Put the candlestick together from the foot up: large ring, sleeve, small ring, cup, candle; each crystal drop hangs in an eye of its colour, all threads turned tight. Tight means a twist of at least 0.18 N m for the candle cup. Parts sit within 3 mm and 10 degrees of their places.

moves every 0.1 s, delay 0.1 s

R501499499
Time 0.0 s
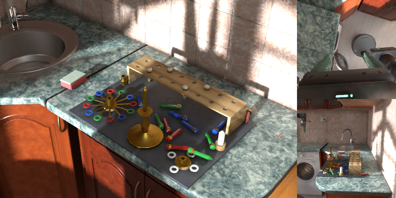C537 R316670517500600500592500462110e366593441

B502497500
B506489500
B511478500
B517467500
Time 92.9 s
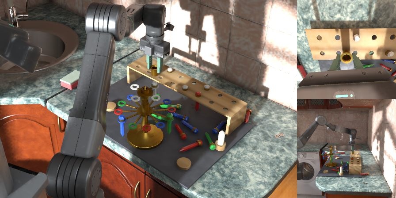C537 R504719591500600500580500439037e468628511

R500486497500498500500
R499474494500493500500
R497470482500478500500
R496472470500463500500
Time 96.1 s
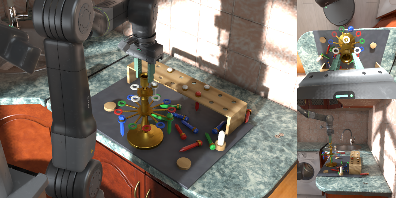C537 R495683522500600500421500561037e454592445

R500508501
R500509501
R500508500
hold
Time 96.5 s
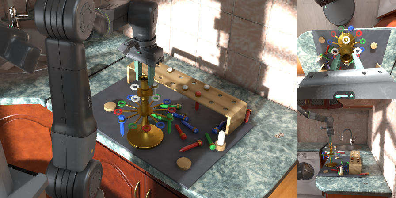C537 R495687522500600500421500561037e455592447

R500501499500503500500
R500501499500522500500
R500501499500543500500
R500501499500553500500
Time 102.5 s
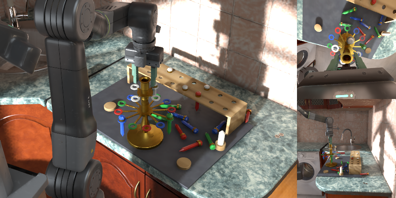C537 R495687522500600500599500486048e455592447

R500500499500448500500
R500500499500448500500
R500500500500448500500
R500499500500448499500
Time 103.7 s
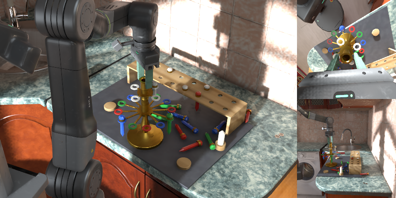C537 R495687522500600500442500581048e455592447

hold
R500499499501498500500
hold
R500500499500500500493
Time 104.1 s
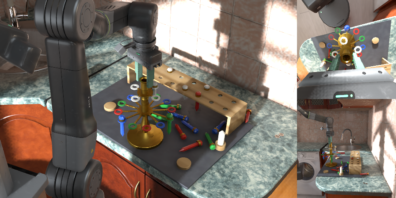C537 R495687522500600501434499575041e454592447

hold
R500500500500501500493
hold
R500500500500500500500
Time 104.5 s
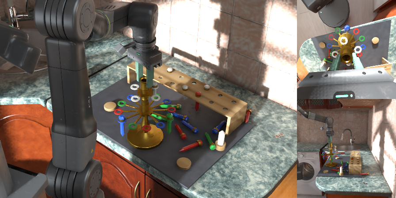C537 R495687522500600500434500575037e455592447

R500500500500503500500
R500500500500522500500
R500500500500541500500
R500500499500550500500
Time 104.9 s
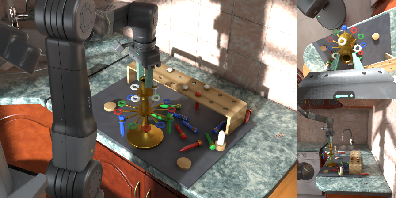C537 R495687522500600500461500592036e455592447

R500500499500552500500
R500500499500552500500
R500500499500552500500
R500500499500552500500
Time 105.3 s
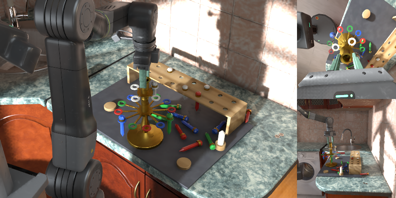C537 R495687522500600500546499589036e454592447

R500500499500552500500
R500500499500552500500
R500500498500553500500
R499500498500553500500
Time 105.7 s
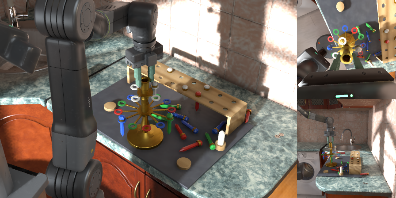C537 R495687522500600500592499539036e454592447

R499500498500552501500
R499500498500552501500
R499500498500552500500
R499500498500552500500
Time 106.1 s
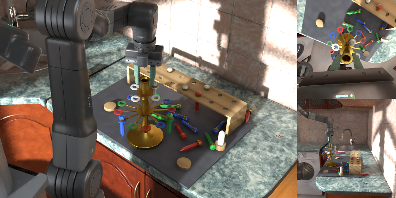C537 R495687522500600500593500462036e455592447

R499500498500552500500
R499500498500552501500
R499500499500552501500
R498500499500552500500
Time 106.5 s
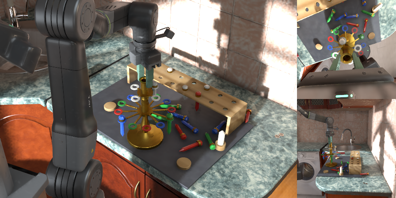C537 R495688522500600500539500408036e455592447

R498500499500552500500
R498499499501552500500
R498499499501553500500
R498499499500552500500
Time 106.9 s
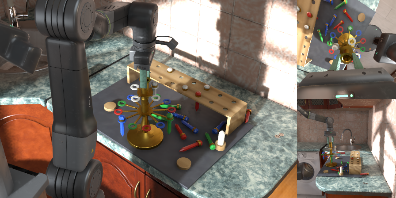C537 R495688522500600500462500407036e455592447

R499499499500552501500
R499499499500552501500
R499499499500552500500
R499499500500552500500
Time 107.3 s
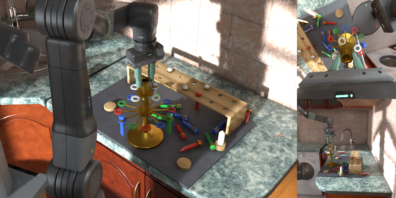C537 R495688522500600500408500461036e455592447

R499499500500549500500
R499499500500531500500
hold
hold
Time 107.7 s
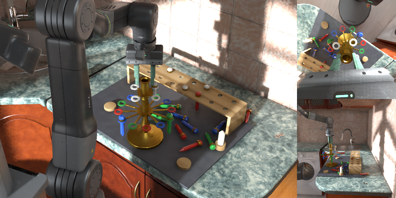C537 R495688522500600500400500507036e455592447

hold
R499499500501500500512
hold
hold
hold
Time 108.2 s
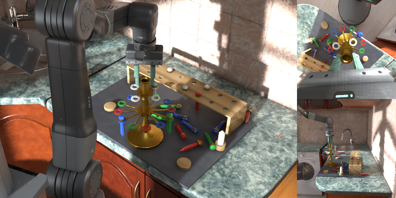C537 R495687522500600501400500507048e454592447

hold
R500500499
R500500499500488500500
R500500499500466500500
R499500499500451500500
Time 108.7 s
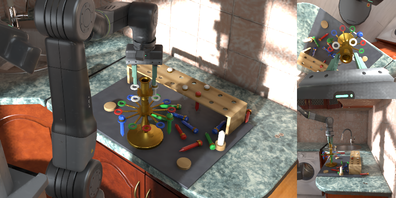C537 R495687522500600501400500493048e455592447

R499500499500446500500
R500500499500445499500
R500500500500445499500
R500500500500445500500
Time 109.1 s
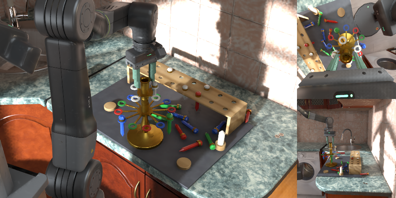C537 R495688522500600501437501423048e454592447

R500499499500446500500
R500499499500446500500
R499500499500445500500
R500500500500445500500
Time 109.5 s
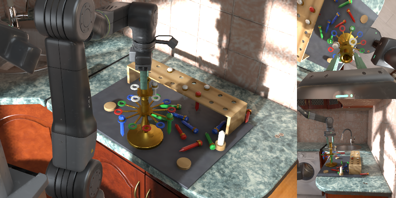C537 R495688522500600501513501401048e454592447

R500500500500446500500
R500499499500446499500
R499499499500445499500
R499500499500445500500
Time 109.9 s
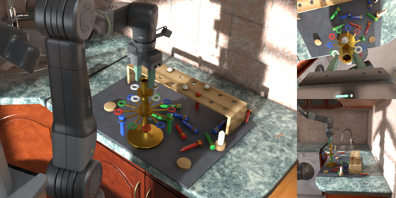C537 R495688522500600501582500442048e454592447

R500500500500445500500
R500500500500446500500
R500499499500446499500
R500499499500445499500
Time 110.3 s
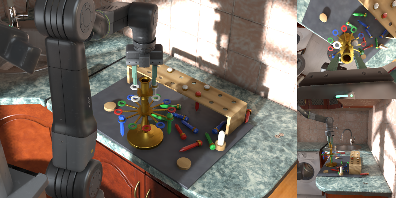C537 R495688522500600501598500520048e454592447

R500500499500445500500
R500500500500446500500
R500500500500446500500
R499499499500445499500
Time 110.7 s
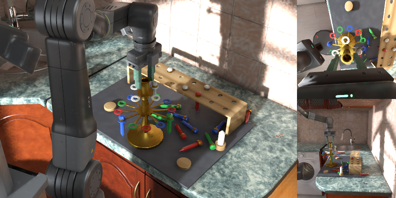C537 R495688522500600501552500586048e455592447

R499499499500445499500
R500500499500445500500
R500500500500446500500
R500500500500446500500
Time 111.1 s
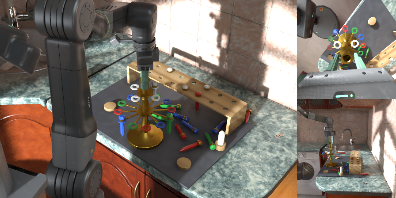C537 R495688522500600500472500596048e455592447

R500499499500445500500
R500500499500458500493
R500500500500480500500
hold
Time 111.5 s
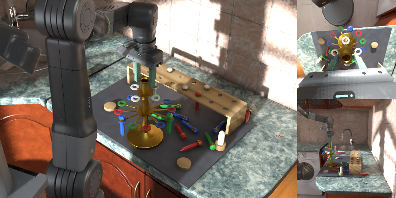C537 R495688522500600500418500557048e455592447

hold
R499499499500500500493
hold
R499499499500500500493
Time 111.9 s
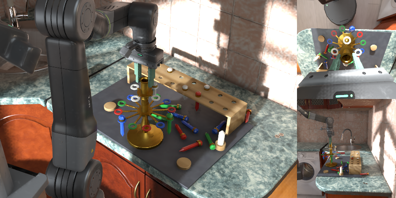C537 R495688522500600500417500556037e455592447

hold
R499499499500512500500
R499499499500534500500
R499499499500550500500
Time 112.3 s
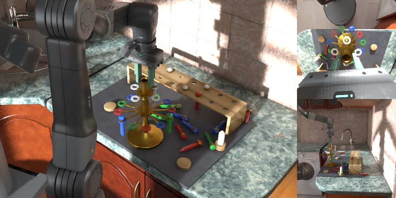C537 R495688522500600500426500567036e455592447

R499499499500554500500
R499499499500554500500
R499499499500555500500
R499499499500555500500
